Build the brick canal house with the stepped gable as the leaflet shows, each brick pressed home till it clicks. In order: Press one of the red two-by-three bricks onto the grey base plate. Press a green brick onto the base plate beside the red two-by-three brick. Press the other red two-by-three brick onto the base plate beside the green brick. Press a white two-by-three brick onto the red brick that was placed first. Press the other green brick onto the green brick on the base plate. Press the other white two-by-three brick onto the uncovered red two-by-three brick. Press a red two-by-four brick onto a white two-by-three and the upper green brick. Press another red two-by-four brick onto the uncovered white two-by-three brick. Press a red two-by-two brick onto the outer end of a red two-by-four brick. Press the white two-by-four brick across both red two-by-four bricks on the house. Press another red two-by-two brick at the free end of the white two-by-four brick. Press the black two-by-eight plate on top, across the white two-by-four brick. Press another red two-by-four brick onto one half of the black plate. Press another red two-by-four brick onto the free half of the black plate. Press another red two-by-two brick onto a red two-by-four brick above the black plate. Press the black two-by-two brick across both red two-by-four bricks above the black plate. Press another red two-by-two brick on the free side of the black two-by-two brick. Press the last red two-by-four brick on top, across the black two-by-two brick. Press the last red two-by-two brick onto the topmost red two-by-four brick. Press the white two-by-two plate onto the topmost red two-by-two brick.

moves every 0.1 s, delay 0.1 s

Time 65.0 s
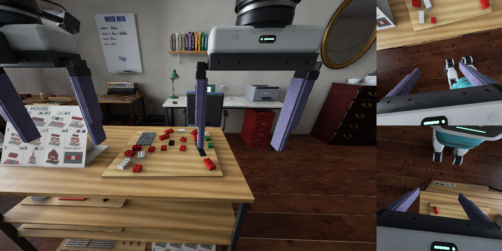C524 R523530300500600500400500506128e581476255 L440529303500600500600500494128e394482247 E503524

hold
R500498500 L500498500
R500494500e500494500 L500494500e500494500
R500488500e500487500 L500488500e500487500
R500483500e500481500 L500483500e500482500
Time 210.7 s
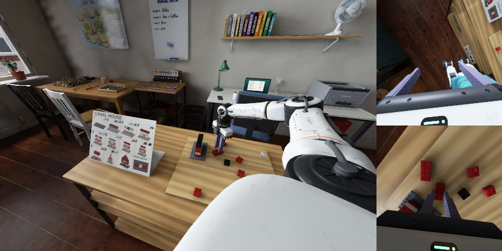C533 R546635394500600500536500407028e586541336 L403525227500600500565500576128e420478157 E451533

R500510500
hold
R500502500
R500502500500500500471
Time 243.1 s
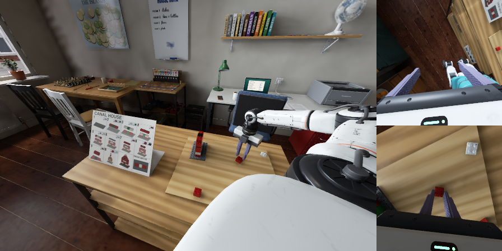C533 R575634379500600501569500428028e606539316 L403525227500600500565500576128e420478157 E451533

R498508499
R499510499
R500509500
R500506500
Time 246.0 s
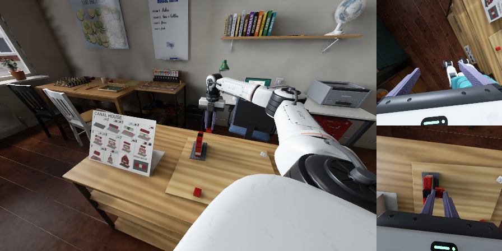C533 R528600404500600499595500469024e574536342 L403525227500600500565500576128e420478157 E451533

R475512514501491500500
R487519508501494500500
R496519503
R501512500500500501500
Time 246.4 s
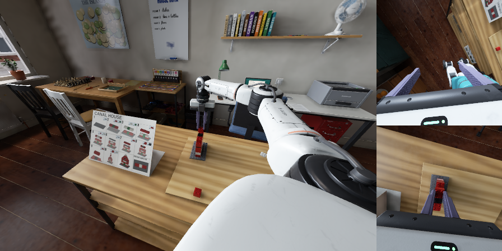C533 R519607409501600500598499480024e561536347 L403525227500600500565500576128e420478157 E451533

hold
hold
hold
R500501499
R499502498
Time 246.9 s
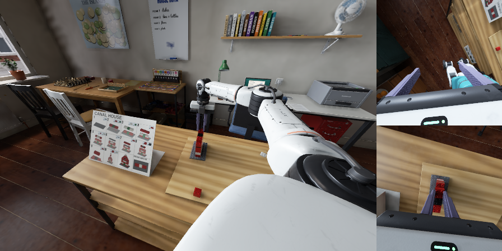C533 R519608409500600500598500479024e562537347 L403525227500600500565500576128e420478157 E451533

R499503498
R500504499
R500503500500501500500
R500503500
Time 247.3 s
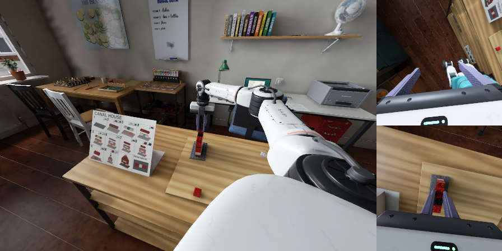C533 R519609408500600500598500479024e562537347 L403525227500600500565500576128e420478157 E451533

R500504500
R500505499
R500506500
R500508500
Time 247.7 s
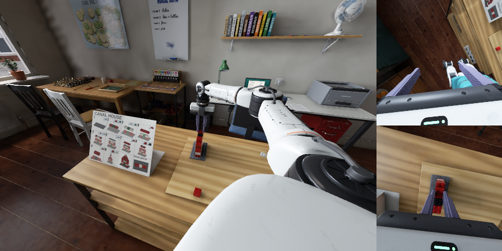C533 R519610408500600501598500478024e562538347 L403525227500600501565500576128e420478157 E451533

R501511500
R501513500
hold
hold
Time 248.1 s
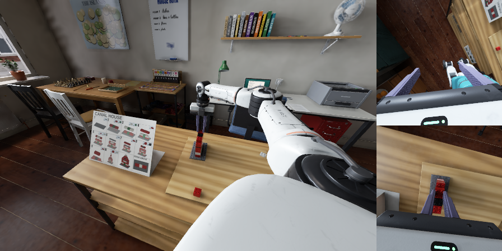C533 R519610409499600501598501478024e562538347 L403526227500600501565499576128e420478158 E451533

R501510500
R501507500
R501506500
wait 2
R500504500
R501502500
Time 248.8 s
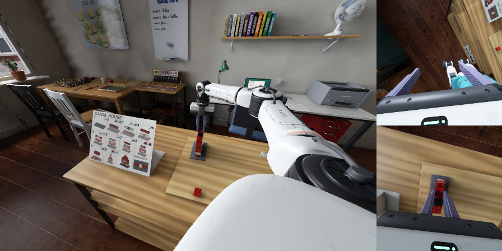C533 R519610409499600501598501478024e562538347 L403525227500600501565499576128e420478157 E451533

R501501500
R501501500500499500500
hold
hold
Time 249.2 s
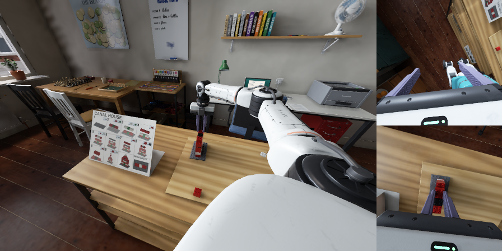C533 R519610408499600500598501479024e562538347 L403525227500600500565500576128e420478157 E451533

hold
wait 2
R501501499
hold
R501502499
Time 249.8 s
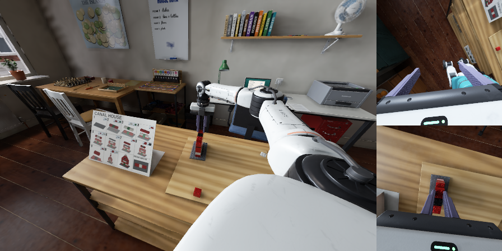C533 R519610408499600501598501479024e563538346 L403525227500600500565500576128e420478157 E451533

R501505500
R500508500
R500510500
R500512500
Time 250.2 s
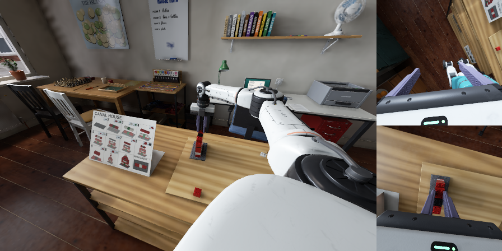C533 R519611409499600501598501479024e563538347 L403525227500600501565499576128e420478157 E451533

hold
hold
R501507500
R501503500
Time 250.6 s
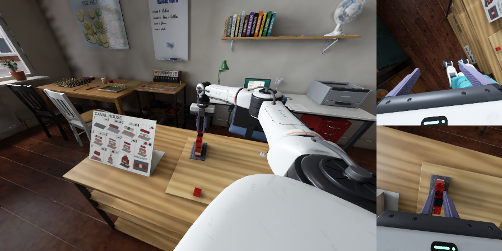C533 R519611409499600501598501479024e562538347 L403526227500600501565499576128e420478157 E451533

R501502500
hold
hold
R500502500499500499516
hold
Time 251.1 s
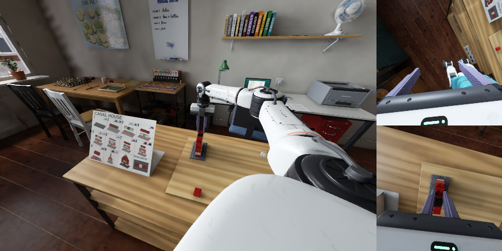C533 R519611408499600501598501479024e563538347 L403525227500600500565500576128e420478157 E451533

hold
hold
hold
hold
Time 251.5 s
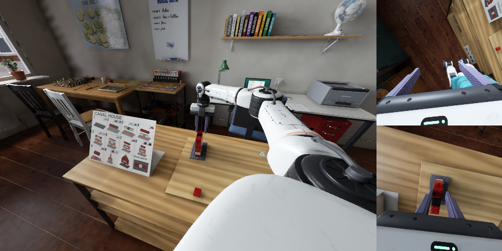C533 R519611408500600500598500479040e562538347 L403525227500600500565500576128e420478157 E451533

R500495499500499500500
R502483496500498500500
R511475486500498500488
R523479471500497500500
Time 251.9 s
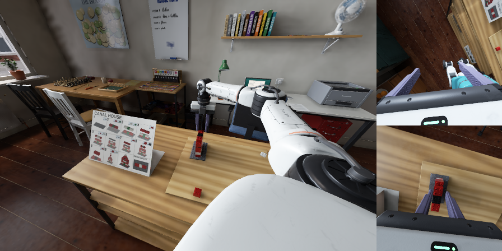C533 R520606406500600500598500481040e564537346 L403525227500600500565500576128e420478157 E451533

R531489461500497500500
R534498458500496500500
R534505457499496500500
R534509456498497500500
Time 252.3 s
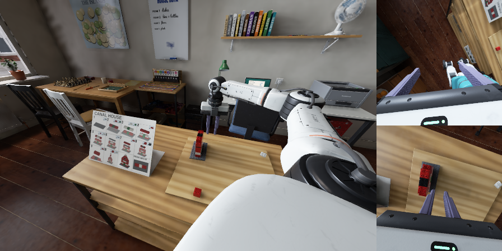C533 R534602390500600501599500486028e584537337 L403525227500600500565500576128e420478157 E451533

R534511456499497500500
R535512457499496500500e537507461
R534514458499496500500e533508460
R533516458499497500500e530506458
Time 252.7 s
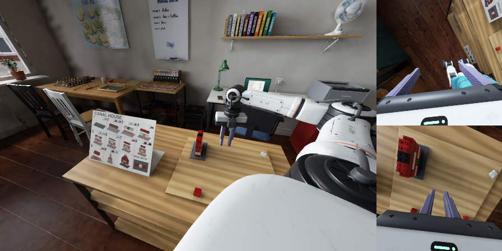C533 R550607369500600501600500492028e605540317 L403525227500600500565500576128e420478157 E451533

R533516458499497500500e526504456
R534516458499496500500e523504453
R533517459499496500500e520501451
R533518459499497500500e516500449
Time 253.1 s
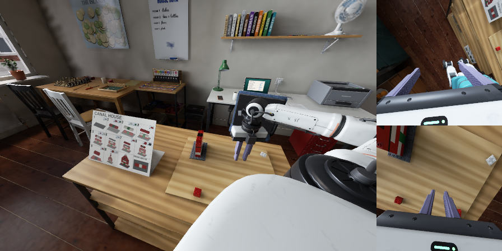C533 R565615351500600501600500497028e616542296 L403525227500600500565500576128e420478157 E451533

R532518459499497500500e513500446
R533519459499496500500e508499446
R530518463499497500500e504492453
R524515470500498500500e501480464
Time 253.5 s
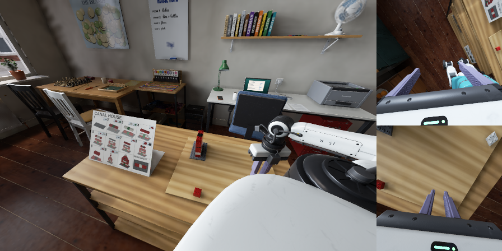C533 R577622335500600500600500502028e620542278 L403525227500600500565500576128e420478157 E451533

R521513475500498500500e499465476
R519513475500497500500e494444494
R521515474500497500500e489434507
R521515474500497500500e486445513
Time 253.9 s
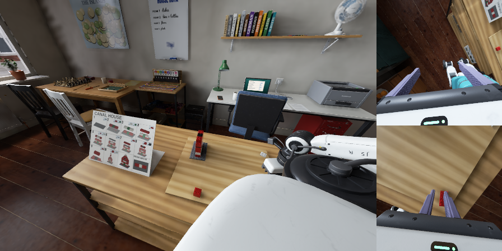C533 R586628324500600500600500506028e619527267 L403525227500600500565500576128e420478157 E451533

R516513481500497500500e490467511
R509509489500497500500e494484509
R504504496e497493506
Re499498502
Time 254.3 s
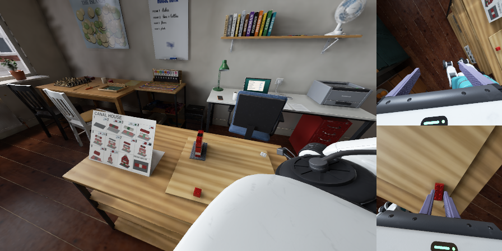C533 R592633316500600500599500510028e615510271 L403525227500600500565500576128e420478157 E451533

R500500500
hold
hold
R499502499500499500500e499498505
R498504498500498500500e498496510
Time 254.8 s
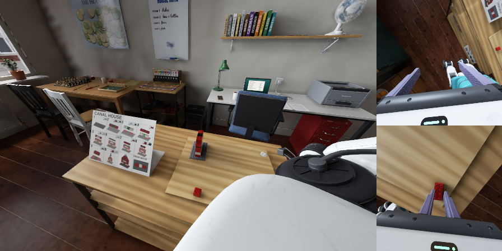C533 R592633316500600500599500511028e615509272 L403525227500600500565500576128e420478157 E451533

R498507498e499497512
R499509500e499500513
R500510500e499501514
R500509500e500502512
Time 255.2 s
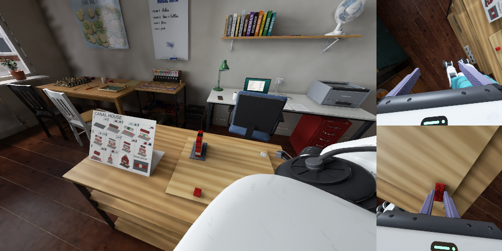C533 R592637316500600500599500512028e614508278 L403525227500600500565500576128e420478157 E451533

R500505500e500501507
R500502500500500500471
hold
Re498498506
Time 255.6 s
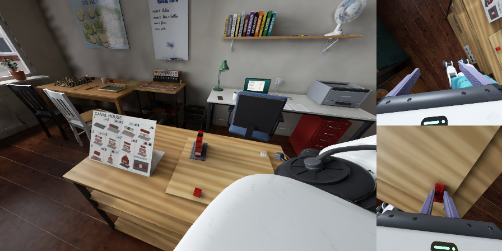C533 R592638316500600500599500512028e614508280 L403526227500600500565500576128e420478157 E451533

hold
hold
hold
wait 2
R495493506500501500500e493489511
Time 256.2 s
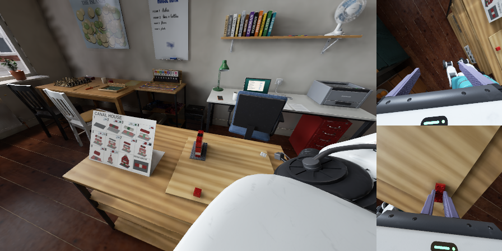C533 R592638316500600500599500512024e614507281 L403526227500600500565499576128e420478157 E451533

R489483514500502500500e490483514
R478479524500503500500e493491513
R470479533500504500500e497501515
R467480537500504500500e498507519
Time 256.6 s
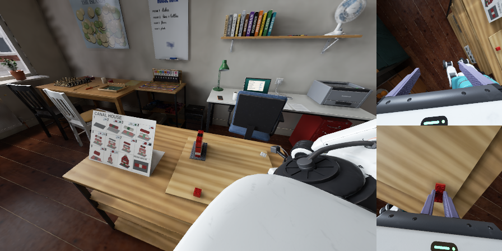C533 R587632322500600500600500509024e611503286 L403526227500600500565500576128e420478157 E451533

R467481538500504500500e499509522
R466482539500504501500e498512525
R466482539501504501500e496514527
R467482538501504500500e494516529
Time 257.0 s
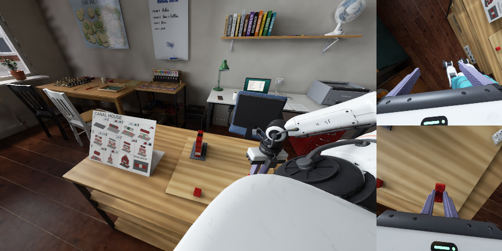C533 R570623340500600499600500502024e609509299 L403525227500600500565500576128e420478157 E451533

R467483538501504500500e492518531
R466483539500504500500e491520532
R466483539500504500500e489524533
R466484538500504500500
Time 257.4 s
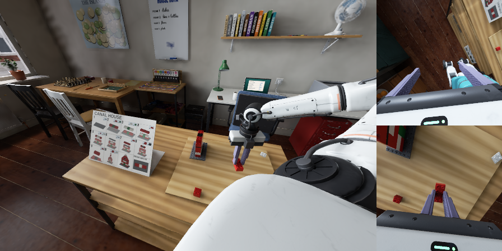C533 R556615357500600499600500496024e605518313 L403525227500600500565500576128e420478157 E451533

R466484539501504500500
R466484539501504500500
R466484538501504500500
R466484539501504500500
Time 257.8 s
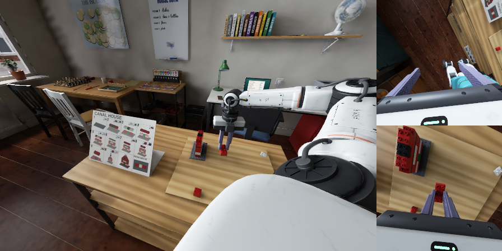C533 R541608374500600499599500490024e596531328 L403525227500600500565500576128e420478157 E451533

R466485540501504500500
R466486539501504500500
R467487538501504500500e452524526
R470490534501504500500
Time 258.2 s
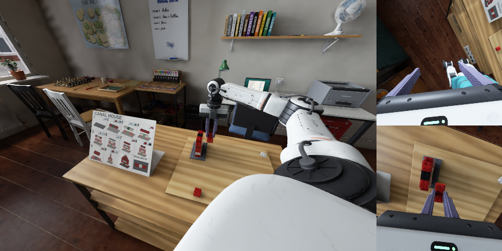C533 R528602389500600499599500484024e582544338 L403525227500600500565500576128e420478157 E451533

R476494529502503499500
R487506517
R496514506
R501511501501500500500
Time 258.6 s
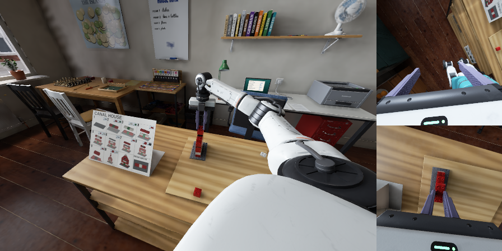C533 R517601400501600500598499480024e566549345 L403525227500600500565500576128e420478157 E451533

R501504501
hold
hold
R500501500
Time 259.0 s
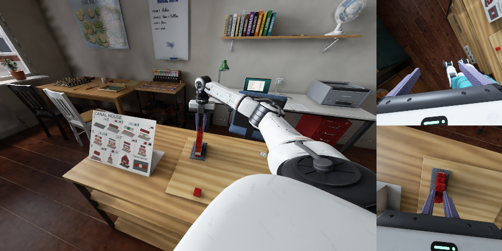C533 R517603400500600500598500479024e566549345 L403525227500600500565500576128e420478157 E451533

R500502500500501501500
R500503500
R500503500
R500503500
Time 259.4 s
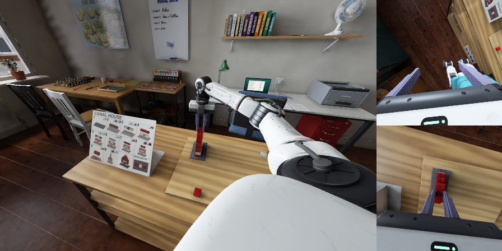C533 R517604401500600500598500479024e566549344 L403525227500600500565500576128e420478157 E451533

R500503500
R500503500
R500505499
R500507500
